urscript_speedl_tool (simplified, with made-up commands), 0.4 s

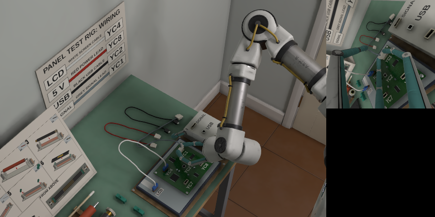R 69 1371 941, -60 64 48, 53 77 -36, 44, tips 0 -51 199, 17 2 202, -17 2 202. Base. Camera 1437, 0 78 63, 100 0 0

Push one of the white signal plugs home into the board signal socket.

speedl(in_tool([0.003, -0.002, 0.002, -0.42, -0.01, -0.01]), a=5)
rq_move(213)
set_thumb([0.000, 0.000, 0.000])
set_index([0.000, 0.000, 0.000])
set_middle([0.000, 0.000, 0.000])
set_base([0.000, 0.000, 0.000])
